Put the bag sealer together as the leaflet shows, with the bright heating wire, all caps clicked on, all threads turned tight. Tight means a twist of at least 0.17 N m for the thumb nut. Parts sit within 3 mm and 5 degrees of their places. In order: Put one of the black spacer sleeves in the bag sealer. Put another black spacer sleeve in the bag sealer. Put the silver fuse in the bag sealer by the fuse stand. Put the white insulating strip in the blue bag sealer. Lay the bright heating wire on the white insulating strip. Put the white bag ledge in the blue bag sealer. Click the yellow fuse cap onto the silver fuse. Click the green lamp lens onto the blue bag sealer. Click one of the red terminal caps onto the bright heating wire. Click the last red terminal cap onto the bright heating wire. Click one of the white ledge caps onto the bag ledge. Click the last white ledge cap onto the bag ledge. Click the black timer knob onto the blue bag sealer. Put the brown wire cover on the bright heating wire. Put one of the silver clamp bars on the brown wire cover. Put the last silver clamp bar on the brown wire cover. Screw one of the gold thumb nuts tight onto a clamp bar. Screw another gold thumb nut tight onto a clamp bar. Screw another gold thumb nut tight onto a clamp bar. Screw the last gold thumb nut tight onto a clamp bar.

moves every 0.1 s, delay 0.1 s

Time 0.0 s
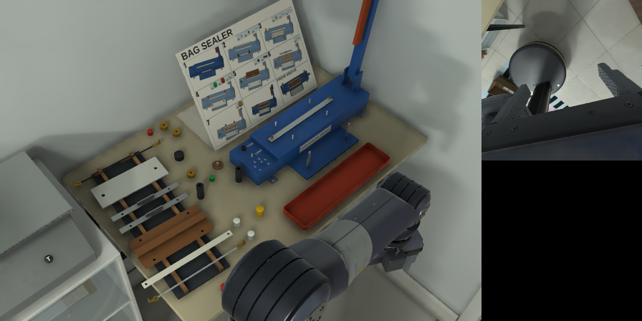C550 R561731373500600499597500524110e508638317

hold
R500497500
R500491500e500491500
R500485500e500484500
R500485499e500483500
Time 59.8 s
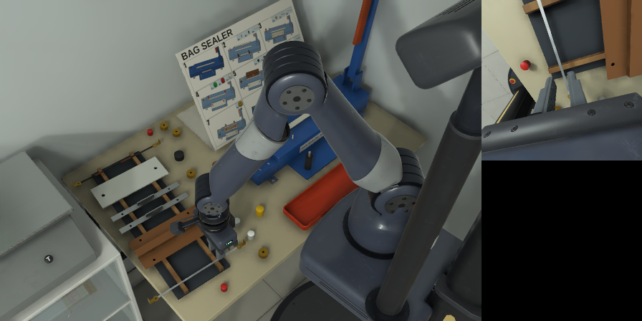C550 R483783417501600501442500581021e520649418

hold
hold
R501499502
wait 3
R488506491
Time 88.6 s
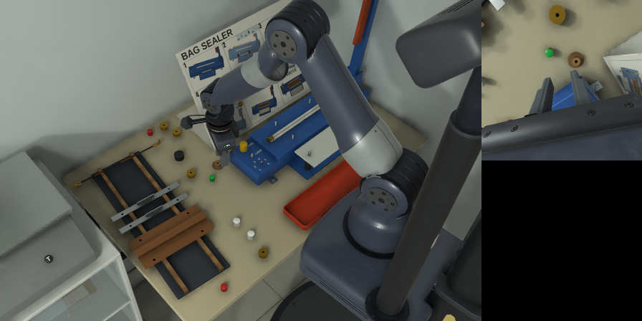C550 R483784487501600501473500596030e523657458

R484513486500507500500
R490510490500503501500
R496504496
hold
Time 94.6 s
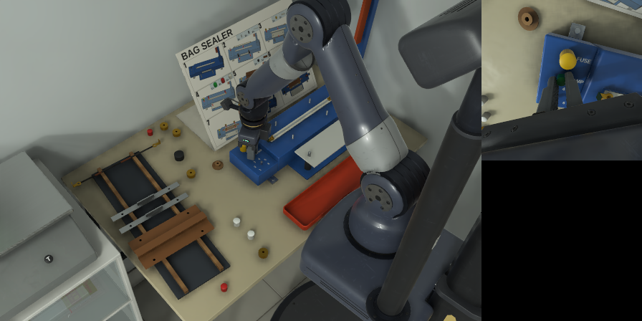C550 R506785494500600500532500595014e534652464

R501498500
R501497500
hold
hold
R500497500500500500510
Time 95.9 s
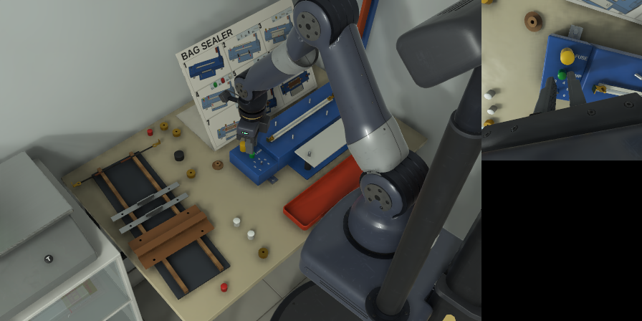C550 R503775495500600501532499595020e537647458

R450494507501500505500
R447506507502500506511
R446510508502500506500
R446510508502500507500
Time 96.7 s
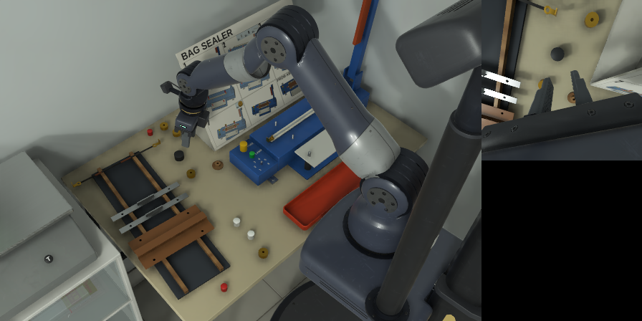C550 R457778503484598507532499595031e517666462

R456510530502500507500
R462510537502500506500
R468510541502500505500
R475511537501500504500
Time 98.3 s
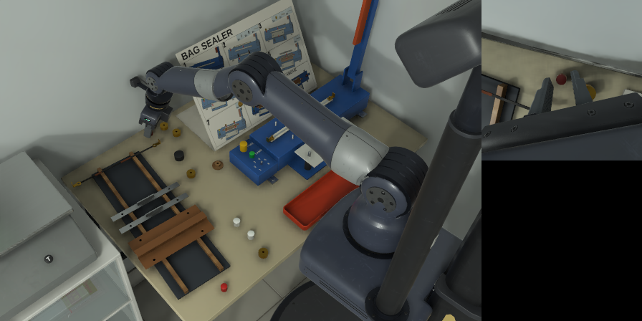C550 R432795527473596510532500595031e506699474

hold
hold
R501499499500500500469
hold
hold
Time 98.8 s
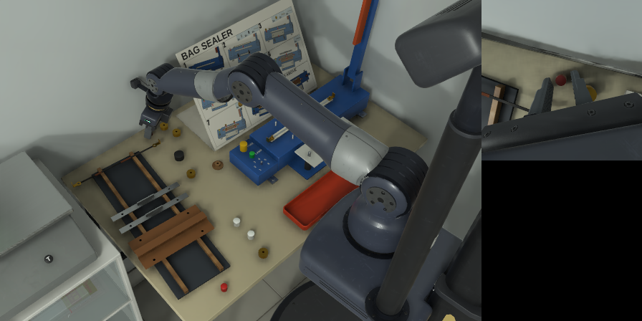C550 R432795527473596510532500595026e506700474

hold
hold
hold
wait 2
R503485498
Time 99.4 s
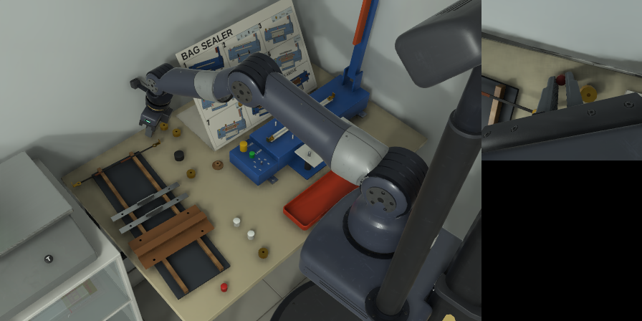C550 R432795527473596510532500595015e506700474

R506472493501499500500
R515466481501496501500
R526471469500493500500
R533476463499489500500
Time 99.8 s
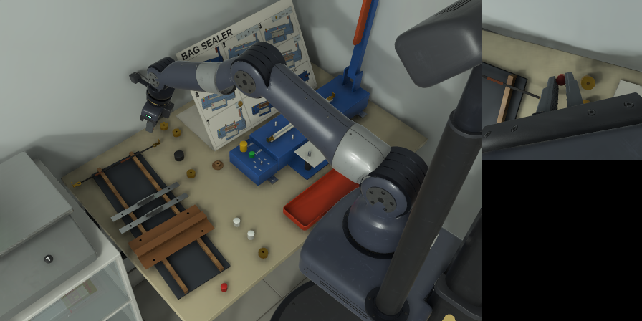C550 R436785521472595509528499596015e511681470

R537483461499485499500
R542486463500483499500
R545487468500482500500
R550489478499482500500
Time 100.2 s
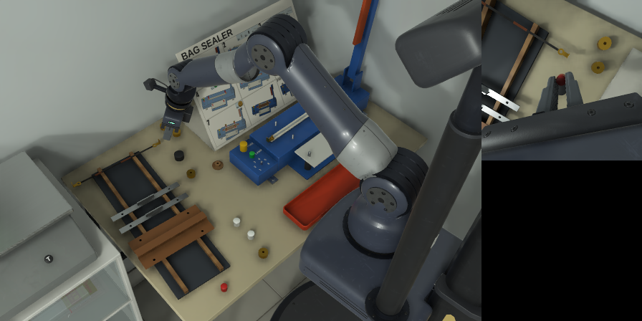C550 R452777504471596503506499600015e521663463

R554491486499482499500
R555492495499483499500
R556493502500483499500
R557493507500482500500
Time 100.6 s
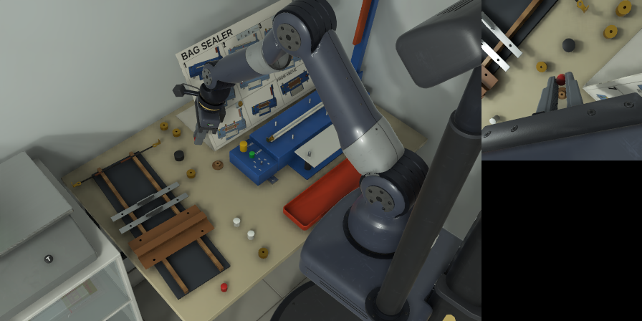C550 R475773499472596494480500598015e533653463

R557494508500482500500
R557494508500483499500
R556494508500484499500
R555496509500487499500
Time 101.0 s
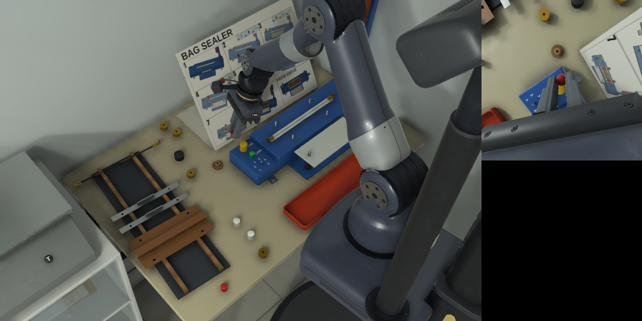C550 R500771502474596487455500589015e546648466

R552500509500491499500
R539507507500495500500
R522512504500498500500
R510509501500499499500
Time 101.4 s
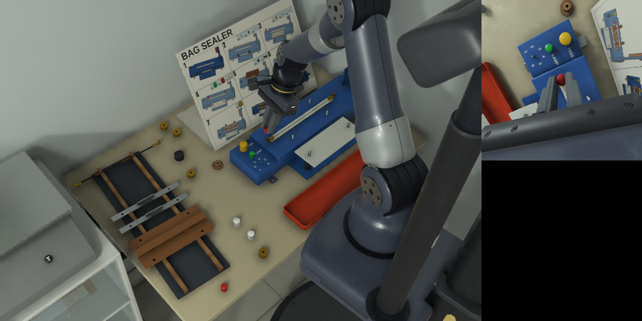C550 R519772505475596484445500583015e554648470

R503503500
hold
hold
R500502500
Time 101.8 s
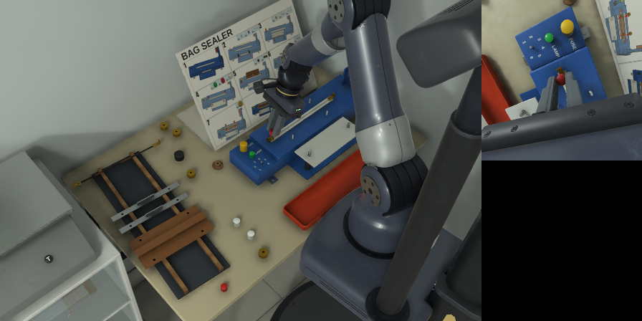C550 R520774505476596484444500583015e554648471

R500505500
R500506500
R501506500
R501507500
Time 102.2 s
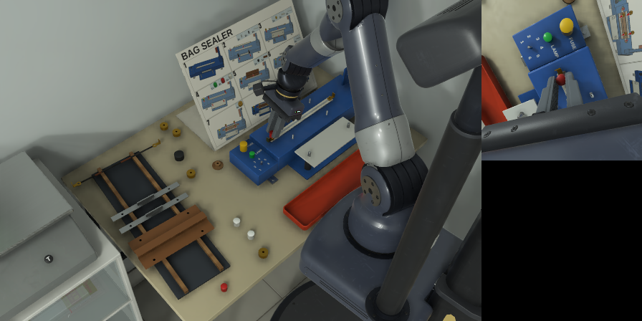C550 R520776506476596484444500583015e553649472

R500510500
R500510500
R500510500
R500511500
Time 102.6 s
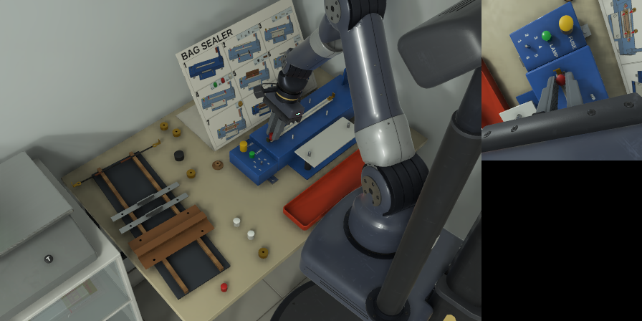C550 R520778506476596483444500583015e552650474

R500510500
R500504500
R500498500
R500496499
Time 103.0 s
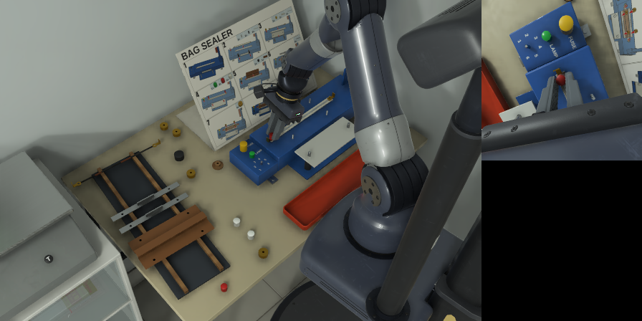C550 R520778506476596483444501583015e552650473

hold
hold
R501496500500500500510
R501496500500500500506
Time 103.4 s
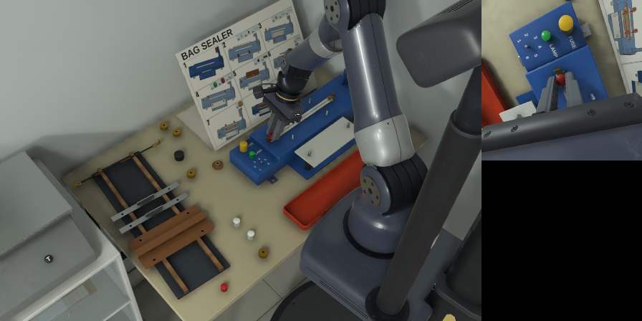C550 R520778506477596484444500583017e552650473

hold
hold
R499493498
R497480495
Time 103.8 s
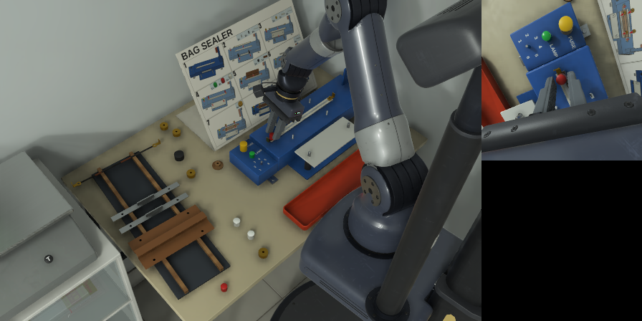C550 R520776506477596484444500583021e553649472

R489476485
R476482471
R467493462501500498500
R465501458502500497500
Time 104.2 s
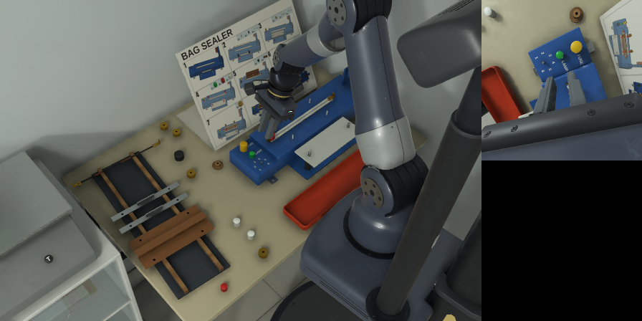C550 R510769495478596485444500583021e550644462

R468506456503500496510
R473509454503500496500
R477510451502500497500
R483509450502500497500
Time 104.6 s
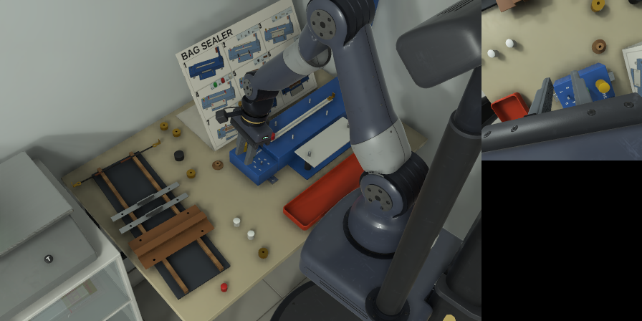C550 R497772475484598489444500583031e540643452

R488509447503500496500
R493508446503500496500
R495508446502500496500
R495509447502500496500
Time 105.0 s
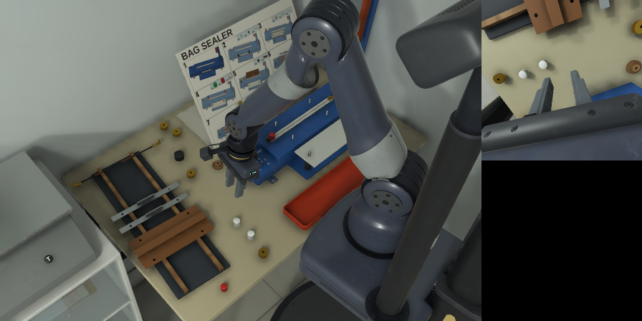C550 R493776452490599494444500583031e533642439

R496509445502500496500
R496509446502500497500
R496509446502500496500
R496509445502500496500
